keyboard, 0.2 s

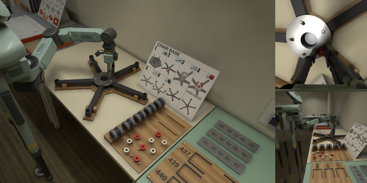R -128 747 1027, 0 100 0, 10 0 100, 26. Base. Camera 828, 4 66 75, 100 -6 0

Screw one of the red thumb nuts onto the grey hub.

> q23 z15
